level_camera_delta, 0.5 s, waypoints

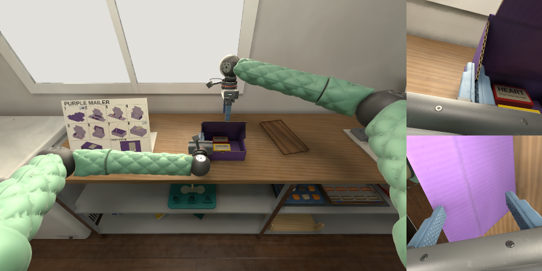R 109 420 643, -1 98 -21, 2 21 98, 90. L -9 535 624, 2 8 100, 100 1 -2, 2. Base. Head 0 40. Camera 1477, 0 65 76, 100 0 0

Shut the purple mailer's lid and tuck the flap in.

R500559486483500500501 L500500500499499500498 B500500500 E501500
